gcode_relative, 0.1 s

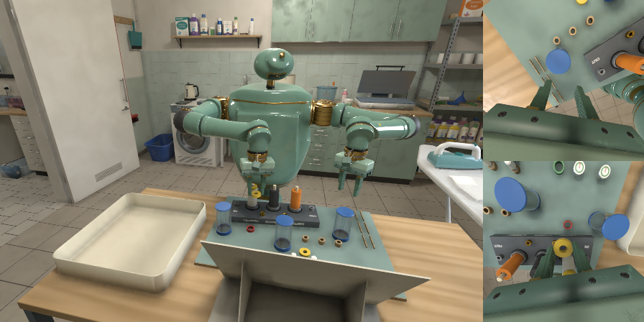R 450 5 1030, 3 -1 -100, 34 -94 1, 33. L 401 319 1047, 0 1 -100, -65 -76 -1, 45. Base. Camera 1211 116 1479, -90 -19 -40, -21 98 0

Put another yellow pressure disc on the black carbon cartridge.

T1 G91 G1 X-16.7 Y16.6 Z1.2 A0.0 B0.0 C0.0 S29.8
